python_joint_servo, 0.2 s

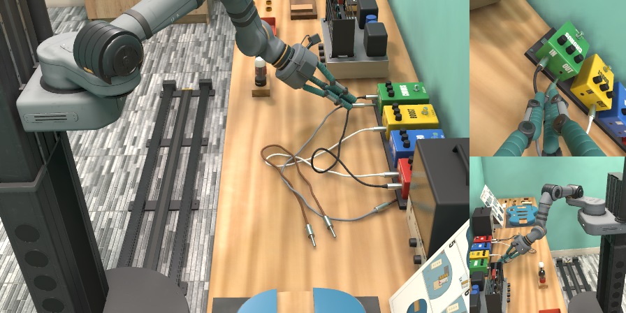R joints 43 -91 69 87 84 -46 73, 677 190 46, 78 -3 -62, 62 -4 78, 9. Torso joints 798. Base. Camera 497 -1173 884, -7 80 -59, 100 4 -6
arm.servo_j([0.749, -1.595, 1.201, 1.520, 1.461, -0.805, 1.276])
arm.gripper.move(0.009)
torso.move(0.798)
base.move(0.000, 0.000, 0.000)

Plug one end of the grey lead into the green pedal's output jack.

arm.servo_j([0.734, -1.570, 1.206, 1.505, 1.465, -0.800, 1.263])
arm.gripper.move(0.000)
base.move(0.000, 0.000, -0.001)
